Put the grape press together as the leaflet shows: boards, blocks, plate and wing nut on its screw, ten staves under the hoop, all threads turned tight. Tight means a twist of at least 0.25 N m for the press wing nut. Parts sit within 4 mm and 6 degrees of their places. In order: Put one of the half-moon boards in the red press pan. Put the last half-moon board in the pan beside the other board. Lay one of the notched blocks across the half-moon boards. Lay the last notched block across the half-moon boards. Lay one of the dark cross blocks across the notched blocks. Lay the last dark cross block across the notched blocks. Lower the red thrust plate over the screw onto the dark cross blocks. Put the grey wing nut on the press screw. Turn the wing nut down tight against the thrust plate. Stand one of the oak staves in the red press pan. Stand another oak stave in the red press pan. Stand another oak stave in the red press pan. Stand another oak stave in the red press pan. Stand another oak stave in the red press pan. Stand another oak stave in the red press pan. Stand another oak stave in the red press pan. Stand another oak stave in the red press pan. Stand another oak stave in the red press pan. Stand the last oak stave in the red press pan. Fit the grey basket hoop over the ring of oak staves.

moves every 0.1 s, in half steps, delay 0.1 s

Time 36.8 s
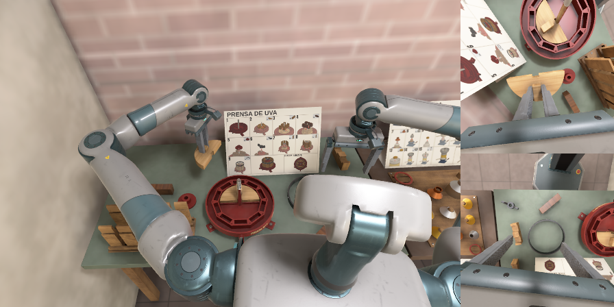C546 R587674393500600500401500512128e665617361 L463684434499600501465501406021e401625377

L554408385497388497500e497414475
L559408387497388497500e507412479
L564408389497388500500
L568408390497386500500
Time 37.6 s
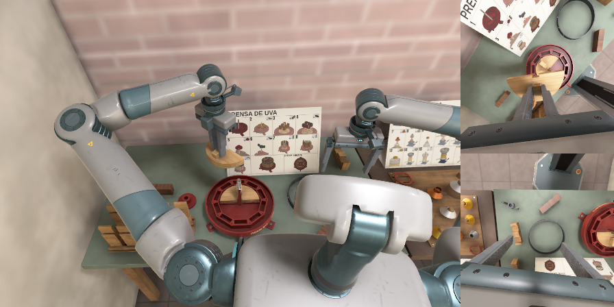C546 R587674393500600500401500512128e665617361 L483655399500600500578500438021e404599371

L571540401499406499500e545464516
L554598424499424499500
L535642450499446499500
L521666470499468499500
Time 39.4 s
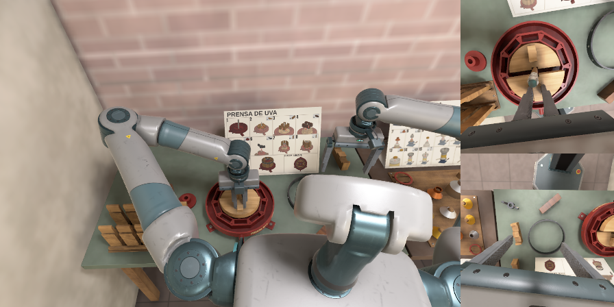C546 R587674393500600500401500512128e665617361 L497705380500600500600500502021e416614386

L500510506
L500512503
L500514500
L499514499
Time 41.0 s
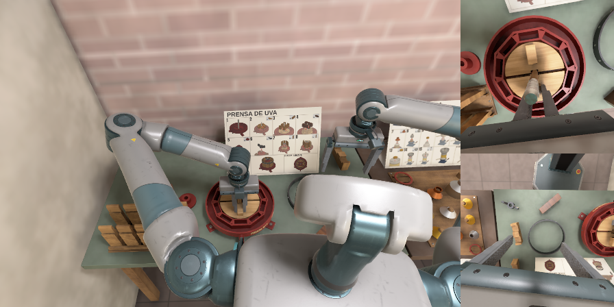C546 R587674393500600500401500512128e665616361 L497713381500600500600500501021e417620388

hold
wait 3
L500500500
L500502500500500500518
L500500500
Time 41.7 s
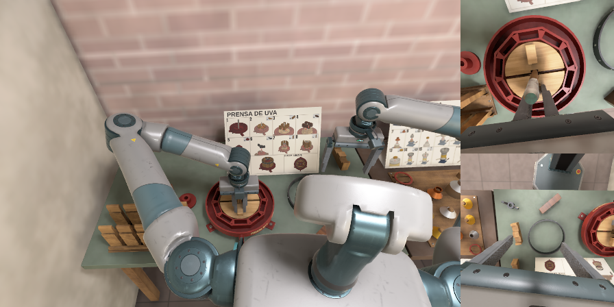C546 R587674393500600500401500512128e665617361 L497713381500600500600500501021e417620388

hold
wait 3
L500498497
L500486497
L499470499
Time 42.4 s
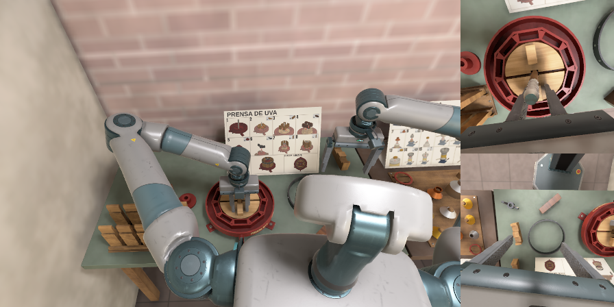C546 R587674393500600500401500512128e665617361 L497713381500600500600500501039e417620388

L497446500
L490424502
L463400509500502500500e453442451
L432386518500504500500e421442423
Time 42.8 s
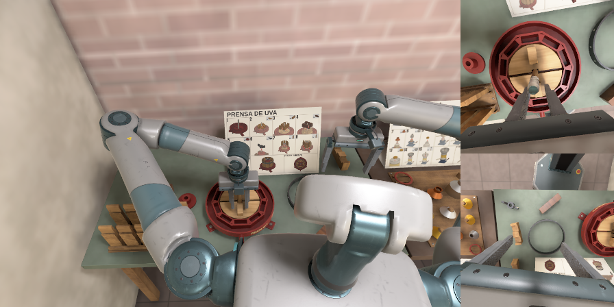C546 R587674393500600500401500512128e665617361 L497706381501600500600499501039e415616386

L397392528500508500500e393462398
L370412536500510500500e381492384
L351436544500512500500e381520378
L342454553499514501500e391536383
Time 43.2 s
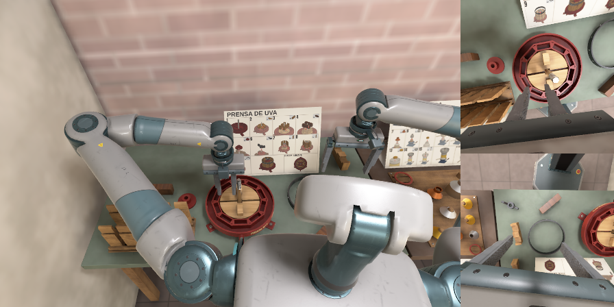C546 R587674393500600500401500512128e665617361 L480687386501600500600499497039e395610366

L342466564500514503500e411542396
L347472577500514503500e434538416
L357472595500514503500e458530445
L369474612500514503500e481512473
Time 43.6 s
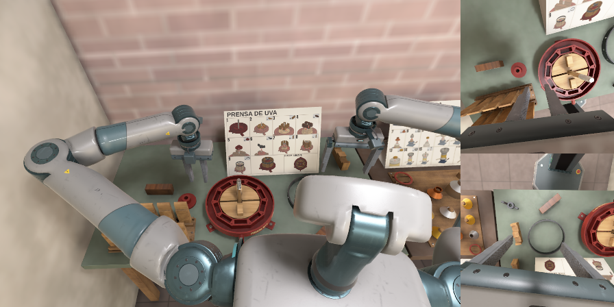C546 R587674393500600500401500512128e665617361 L456681397501600500599499489039e382616351

L387474630500514503500
L404474644501514504500
L420476654503514503500
L431480659503512503500
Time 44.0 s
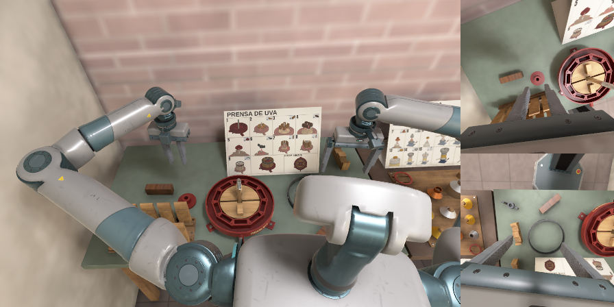C546 R587674393500600500401500512128e665617361 L439677415502600499598498482039e383616351

L440488656503510503500
L448498645503508503500e568484583
L460512612
L476524574
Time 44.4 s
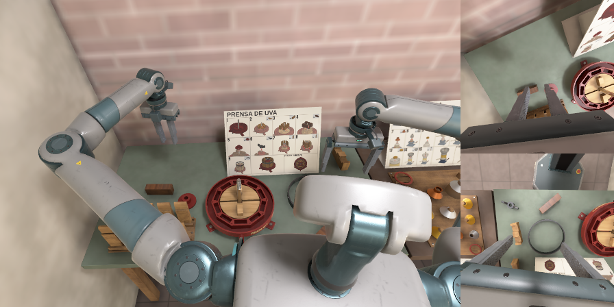C546 R587674393500600500401500512128e665617361 L429674439502600499597498476039e392614363

L488524538
hold
hold
hold
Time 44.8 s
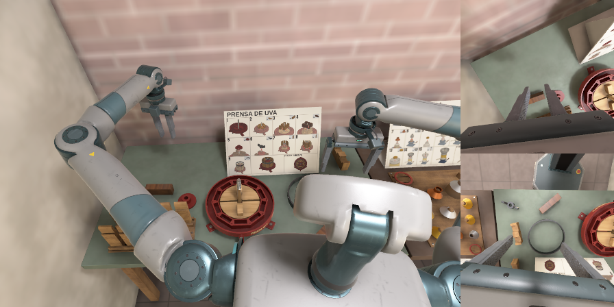C546 R587674393500600500401500512128e665616361 L425677449501600500597499475039e396614369

hold
L499502499
B498498504
B490490516
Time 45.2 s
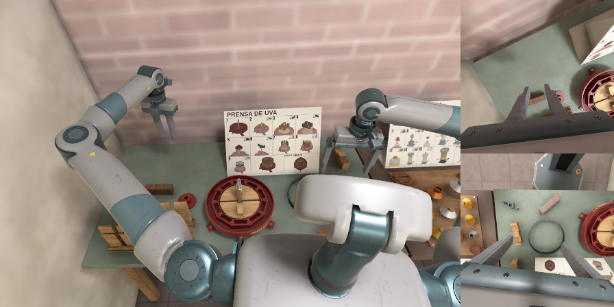C546 R587674393500600500401500512128e665617361 L425677449501600500597500475039e396614369

B479478534
B469467550
B464461559
B463460561
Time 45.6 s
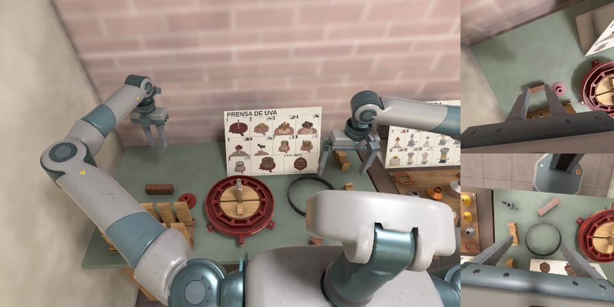C546 R582674387500600500400500501128e664616365 L415677425500600500599500486039e396614337

B467464555
B474472544
B485483527
hold
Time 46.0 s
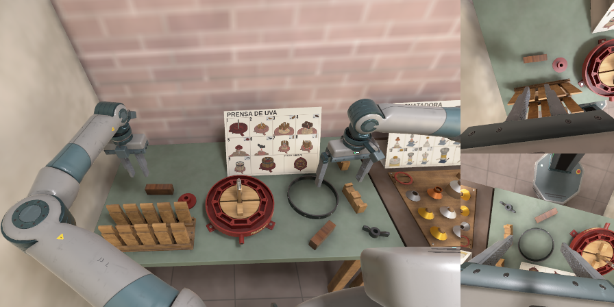C546 R579674380500600500401500487128e662617368 L408677395500600501600500499039e399614310

hold
hold
hold
hold
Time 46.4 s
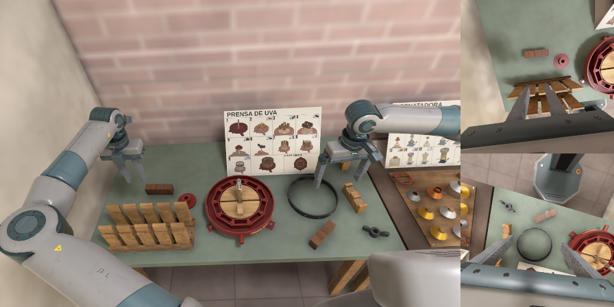C546 R577675380500600500401500486128e661617369 L406678392500600500600500501039e400614307

hold
hold
hold
hold
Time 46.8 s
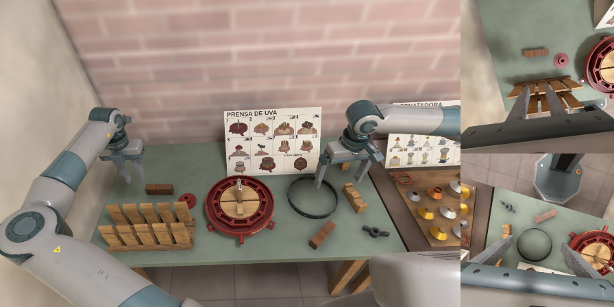C546 R578674380500600500401500486128e661617369 L407677392500600500600500501039e400614307

hold
R507496501
R516494507500496500500
R538510518500482500500
R558532529500462500500
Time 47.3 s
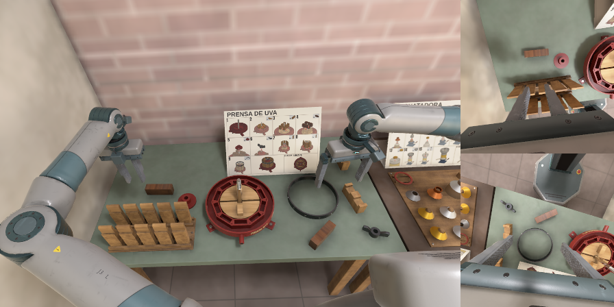C546 R579674380500600500401500485128e662616369 L407677392500600500600500501039e400614307

R573558537500432500500
R577572541501410501500
R578580540500394500500
R578582540500388500500e555554467
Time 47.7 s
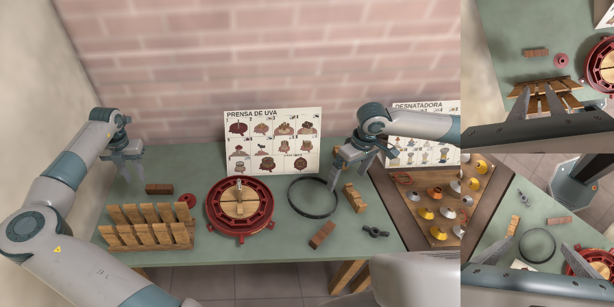C546 R590682386500600499414499450128e670623365 L407677392500600500600500501039e400614307

R577584539501384499500e549546467
R577586539503384500500
R574588539503384500500
R573588537501386501500
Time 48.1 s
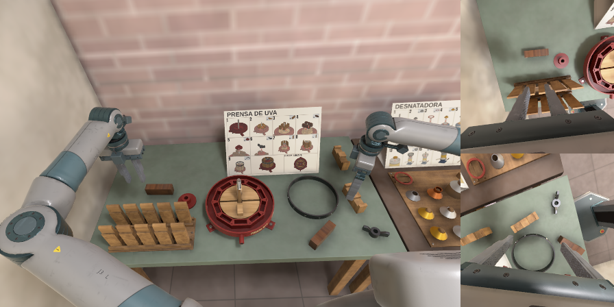C546 R602696393500600499461499408128e679632360 L407677392500600500600500501039e400614307

R567590534500400500500
R560590530501420499500
R544576521501448499500
R528558514
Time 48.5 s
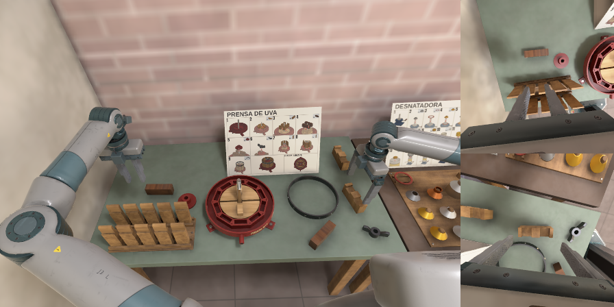C546 R613711399500600499517499401128e685641355 L407677392500600500600500501039e400614307

R514534505
hold
hold
hold
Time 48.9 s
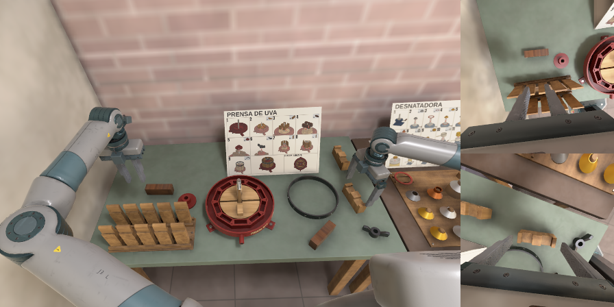C546 R615716400500600499521499402128e685643354 L407677392500600500600500501039e400614307

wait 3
R499500499
hold
hold
R499512499
R499528499
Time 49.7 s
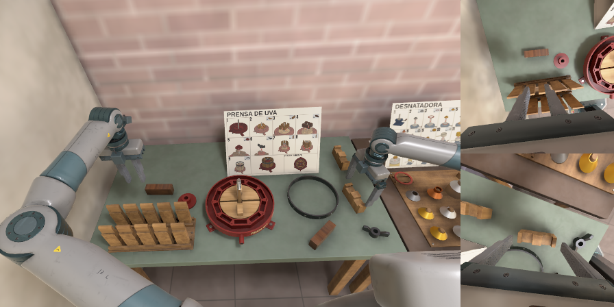C546 R615716400500600499521499402128e685643354 L407677392500600500600500501039e400614307

R499544499501500501500e496516501
R499554499e496518501
R499552499
R499546499
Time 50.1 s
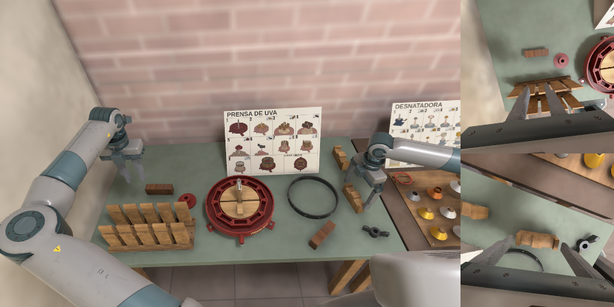C546 R614722400500600500521500402128e685645354 L407677392500600500600500501039e400614307

R500528500
hold
hold
hold
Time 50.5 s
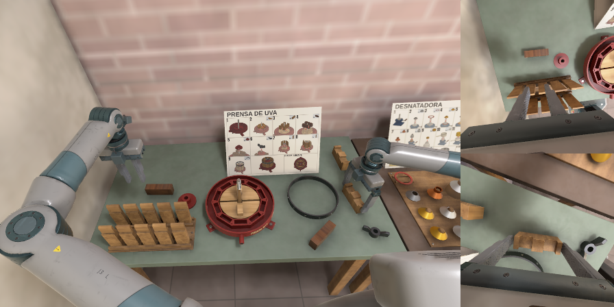C546 R614727401500600500521500402128e684647354 L407677392500600500600500501039e400614307

hold
R500502497500500500460
R500502497500500500460
R501502499500500500460
R501500499500500500490
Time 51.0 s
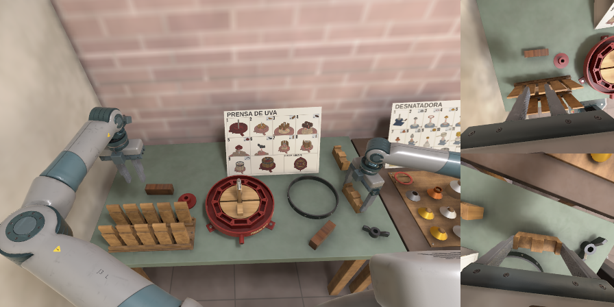C546 R614727400500600500521500402115e684647354 L407677392500600500600500501039e400614307

R500492497500500500490
R497478497500500500490
R483454497
R459430496
R428410494
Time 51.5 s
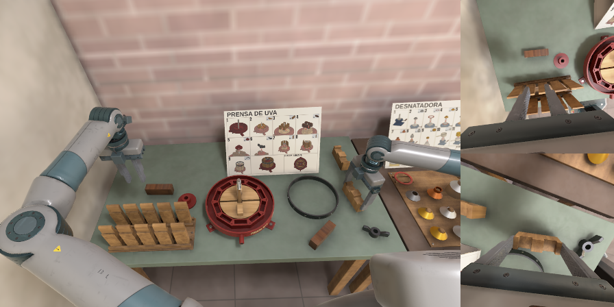C546 R612721400500600500521500402115e684645355 L407677392500600500600500501039e400614307

R398396493500502500500e436454557
R377390489500504500500e417448568
R367388488500506500500e403444571 Le501500501
R361390488500508500500e393442569
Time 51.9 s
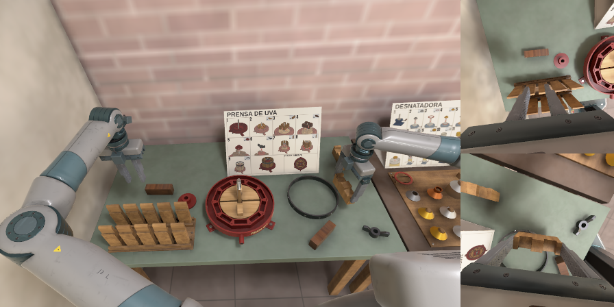C546 R597706399500600500519500402115e676640362 L407677392500600500600500501039e400614307

R361394488500508500500
R361394488500508500500
R360394486500508500500
R358394488500508500500
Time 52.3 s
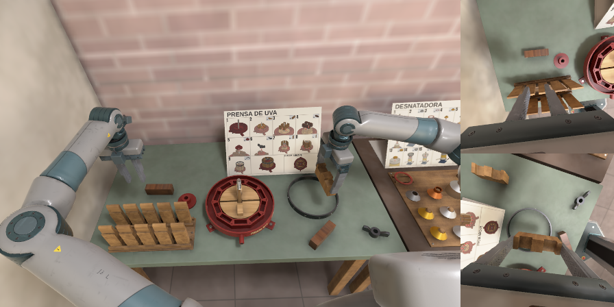C546 R574689398500600500515500401115e658630373 L407677392500600500600500501039e400614307

R358396488500508500500e368428536
R358396488501508501500
R360394486501508501500
R360394486501508501500
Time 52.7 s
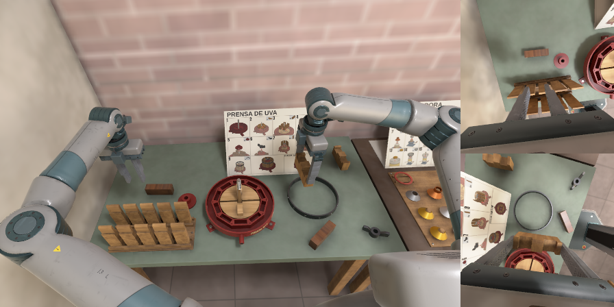C546 R552672396500600500510500401115e636619379 L407677392500600500600500501039e400614307

R360394486501508501500
R357402486501508501500
R354416486501508501500e346440481
R358454488e353464479
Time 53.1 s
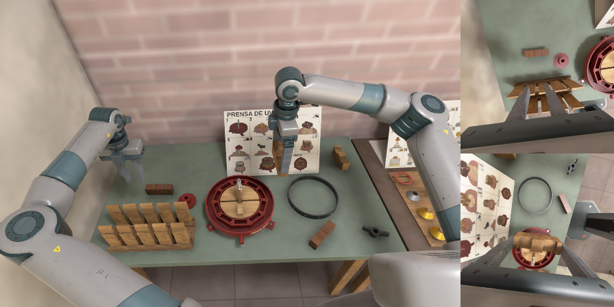C546 R525654394500600500505500400115e607606379 L407677392500600500600500501039e400614307

R373512488501506501500e375498485
R399574491e409532496
R432624495501504501500
R462656496
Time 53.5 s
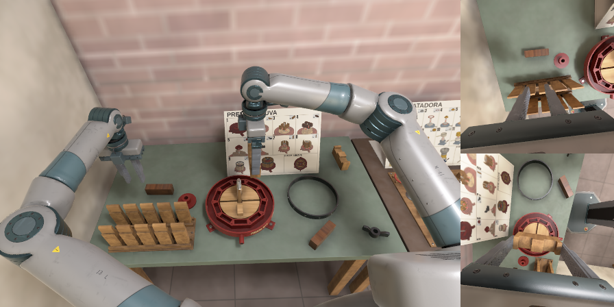C546 R507660392501600500502500400115e589608377 L406677392500600500600500501039e400614307

R483672497
R496670496
R503656497e509588514
R503630497
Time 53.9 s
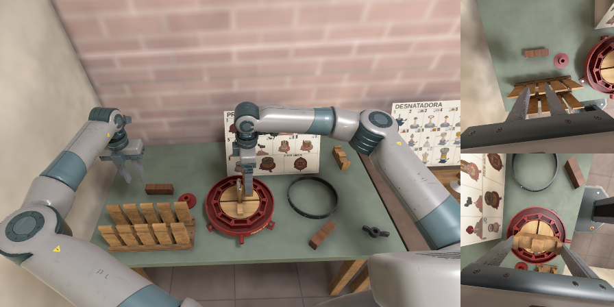C546 R505684392500600500502500400115e588620380 L407677392500600500600500501039e400614307

R503596497
R503562497
hold
hold
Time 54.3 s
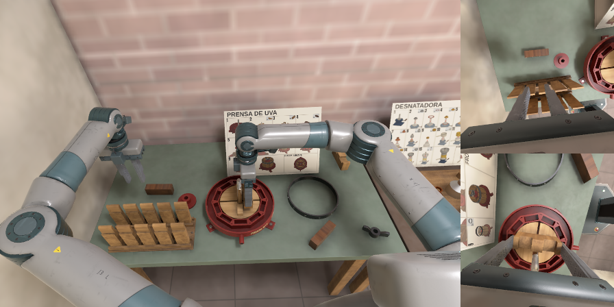C546 R505700392500600500502500400115e589631381 L406677392500600500600500501039e400614307

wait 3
R501500499
R501502499
R499504499500502500500
R499508499
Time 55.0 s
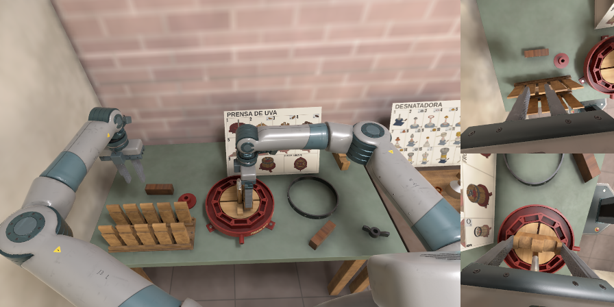C546 R505700392500600500502500400115e589631381 L407677392500600500600500501039e400614307

R499512499
R501514499
R501514499
R503514497
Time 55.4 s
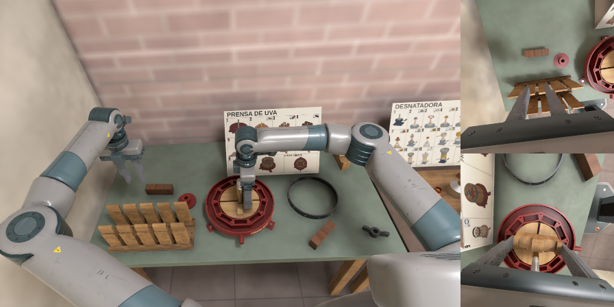C546 R504702392500600500501500400115e588632381 L407677392500600500600500501039e400614307

R503516497
R503516497
R503516500
R503514500
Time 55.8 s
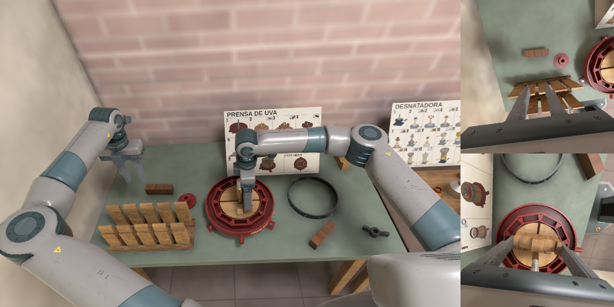C546 R504705392500600500501500400115e588634381 L407677392500600500600500501039e400614307

R501514499
R501514499
R501514499
hold
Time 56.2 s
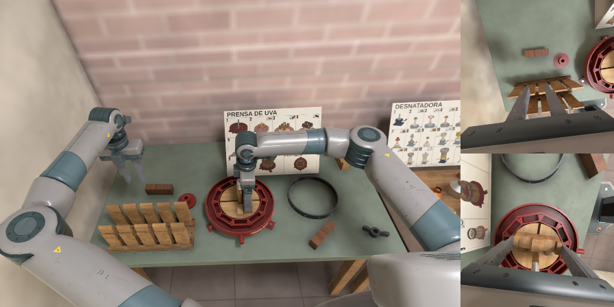C546 R504707392500600500501500400115e588635381 L407677392500600500600500501039e400614307

hold
hold
R501500499
hold
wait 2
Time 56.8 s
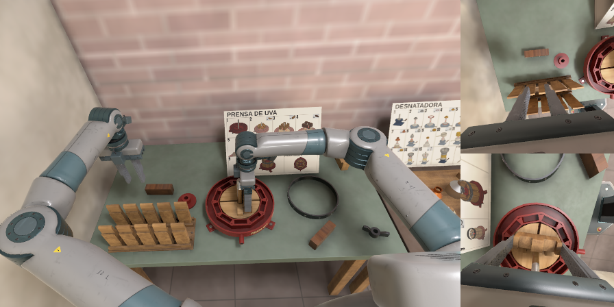C546 R504707392500600500501500400115e588636381 L407677392500600500600500501039e400614307

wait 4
R503500497500500500513
R503502497
R503504497
hold
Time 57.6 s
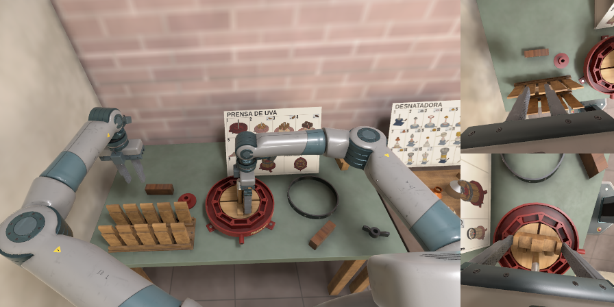C546 R504707392500600500501500400128e588636381 L407677392500600500600500501039e400614307

R501504499
hold
R501498499
R501486499
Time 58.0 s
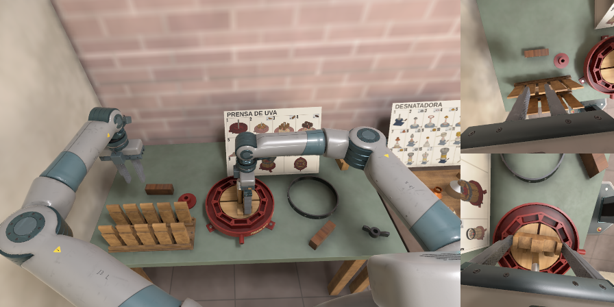C546 R504708392500600500501500400128e588636381 L407677392500600500600500501039e400614307

R504470499
R508444500
R518424504
R554418516
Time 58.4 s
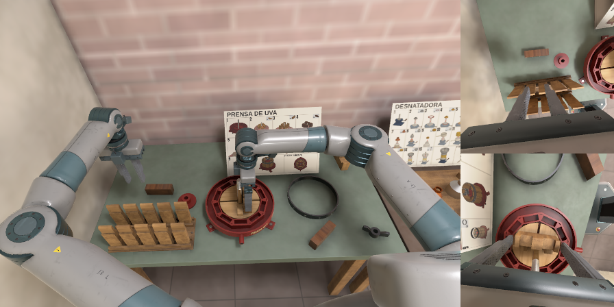C546 R505702392500600500501500400128e589634381 L406677392500600500600500501039e400614307

R595424528e588454510
R635446542500498500500e629468511
R656470549e640482508
R666490553500496500500e646498502
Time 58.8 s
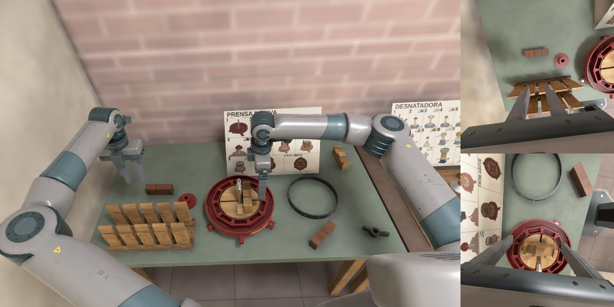C546 R519691397500600501501501400128e600627382 L407677392501600500600499501039e400614307

R668504554e644508495
R666510559500496500500e644512487
R665514563e633514481
R664516570499496499500e620516477
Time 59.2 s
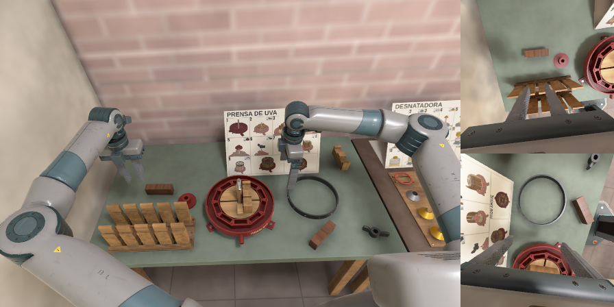C546 R549691408499600501504501400128e630627381 L407677392500600500600500501039e400614307

R659516577e606514475
R657514583499496499500e593510473
R651514589
R648514594
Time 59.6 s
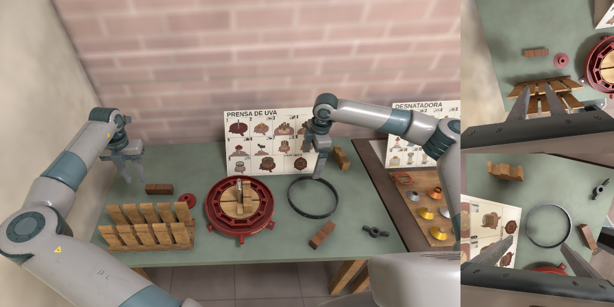C546 R571693420500600499506499400128e643629378 L407677392500600500600500501039e400614307

R646516600501498499500
R641518604501496499500
R639522607e515512493
R633534607e497514500
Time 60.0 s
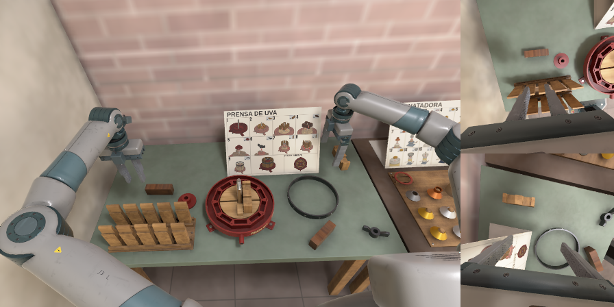C546 R594696436499600499507499400128e652632375 L407677392500600500600500501039e400614307

R627550604503498500500e482524510
R609576589e473536513
R586596570
R556596543
